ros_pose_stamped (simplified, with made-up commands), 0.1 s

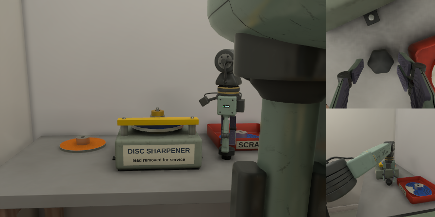R 705 41 47, 0 -1 -100, 94 -33 0, 65. Camera -129 240 304, 98 -1 -18, -1 -100 0
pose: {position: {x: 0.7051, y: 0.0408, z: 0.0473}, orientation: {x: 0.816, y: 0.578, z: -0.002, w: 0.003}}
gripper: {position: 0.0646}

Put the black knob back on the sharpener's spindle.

pose: {position: {x: 0.7051, y: 0.0408, z: 0.0373}, orientation: {x: 0.817, y: 0.576, z: -0.001, w: 0.000}}
gripper: {position: 0.0545}
